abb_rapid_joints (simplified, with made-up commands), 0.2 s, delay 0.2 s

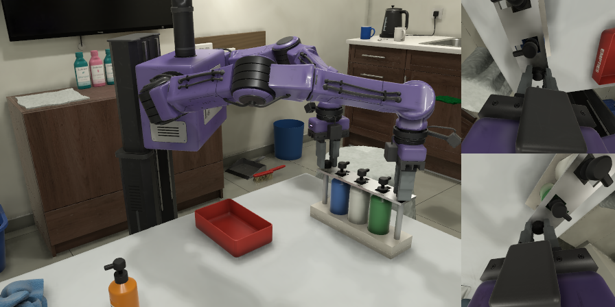R joints 111 26 48 52 98 94 -20, 655 -291 157, 0 0 -100, -12 99 0, 24. L joints 105 -11 76 63 -40 -98 36, 483 -142 158, 1 -1 -100, -90 -44 0, 25. Torso joints 624. Base. Camera 496 -1214 594, -24 90 -36, 97 24 -3
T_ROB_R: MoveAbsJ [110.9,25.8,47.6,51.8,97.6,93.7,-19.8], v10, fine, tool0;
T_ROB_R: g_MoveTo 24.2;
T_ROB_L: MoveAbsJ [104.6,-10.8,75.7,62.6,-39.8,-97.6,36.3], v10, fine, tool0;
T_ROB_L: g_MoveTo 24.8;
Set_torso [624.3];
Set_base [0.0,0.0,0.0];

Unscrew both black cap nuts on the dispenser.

T_ROB_R: MoveAbsJ [110.4,26.5,49.4,51.8,96.0,93.9,-79.7], v40, fine, tool0;
T_ROB_R: g_MoveTo 0.0;
T_ROB_L: MoveAbsJ [112.5,-14.0,64.7,62.0,-28.5,-90.0,89.1], v300, fine, tool0;
T_ROB_L: g_MoveTo 0.2;
Set_base [-0.2,0.0,0.0];
